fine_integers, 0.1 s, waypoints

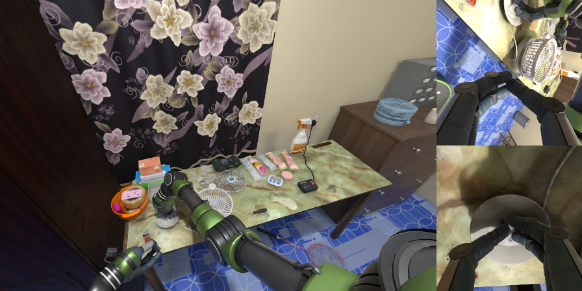R 672 61 747, 0 0 -100, 0 -100 0, 0, tips 0 -7 144, 12 8 146, -12 10 146. L 443 92 899, 47 -53 -71, 47 -53 71, 0, tips 0 4 145, 12 -5 146, -12 -5 146. Camera 116 -24 1554, 76 -23 -61, -29 -96 0
67200,6069,74736,31415,19,51,0,0,-736,14400,1152,839,14559,-1151,983,14588,44349,9208,89921,22261,8494,3517,0,0,399,14459,1151,-474,14601,-1152,-474,14601

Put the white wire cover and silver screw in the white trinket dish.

67256,6038,74777,31426,28,165,2206,0,-2136,14600,1151,1939,14659,-1151,1983,14688,44439,9294,89958,22265,8498,3574,9,0,141,14426,1152,-387,14593,-1152,-387,14593
